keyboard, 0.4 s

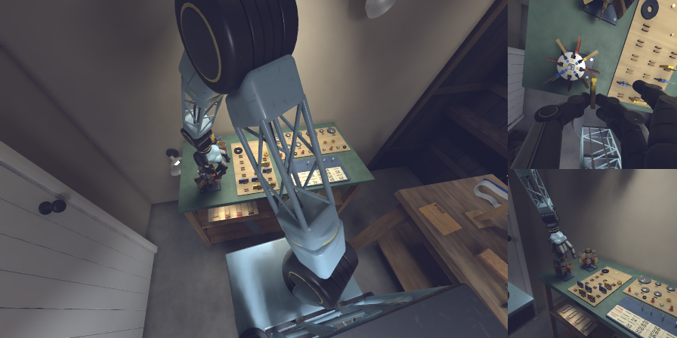R -193 706 548, 4 99 15, 92 -9 38, 3, tips 0 -13 176, 30 79 178, 0 13 178, -30 19 178. Camera 903, 0 79 62, 100 0 0

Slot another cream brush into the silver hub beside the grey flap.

> a44 f4 s19 e10 x3
